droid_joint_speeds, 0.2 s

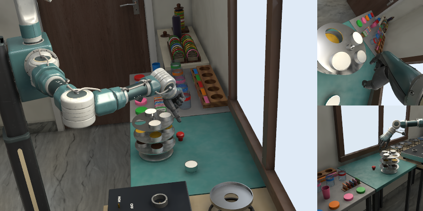R joints 84 83 -89 106 111 -50 -68, 503 -311 983, 33 -9 -94, 26 96 0, 40, tips 15 9 124, 15 84 125, 7 43 74, -10 40 66, -22 39 59. Torso joints 703. Base. Camera 23 -1631 1745, 26 85 -46, 94 -34 -9

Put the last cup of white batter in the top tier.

[-0.27, -0.36, 0.01, -1.17, 0.75, -0.68, -1.16, 0.58, 0.000, 0.000, 0.000, 0.000, 0.000, 0.000, 0.000, 0.000, 0.000, 0.000, 0.000, 0.000, 0.000, 0.000, 0.000, 0.000, 0.000, 0.000, 0.00]
